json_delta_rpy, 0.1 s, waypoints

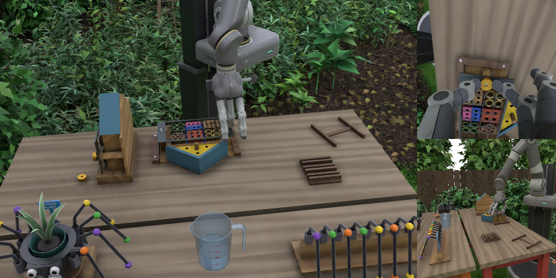R 302 -256 106, 1 0 -100, 87 -50 0, 20, tips 0 -23 175, 30 96 176, 0 21 177, -30 102 173. Base. Camera 1219 -1091 863, -64 53 -56, 65 76 -4

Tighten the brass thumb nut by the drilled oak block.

{"arm": {"position": {"x": -0.2, "y": 0.1, "z": 0.1}, "rotation": {"roll": 0.0, "pitch": 0.6, "yaw": -50.3}, "grip": 0.04, "thumb": {"thumb_x": 0.0, "thumb_y": 15.8, "thumb_z": -6.0}, "index": {"index_x": 0.0, "index_y": -1.5, "index_z": 0.3}, "middle": {"middle_x": 0.0, "middle_y": -24.9, "middle_z": -10.0}, "ring": {"ring_x": 0.0, "ring_y": -5.5, "ring_z": 2.4}}, "base": {"forward": 0.0, "left": 0.0, "turn_left": -0.1}}
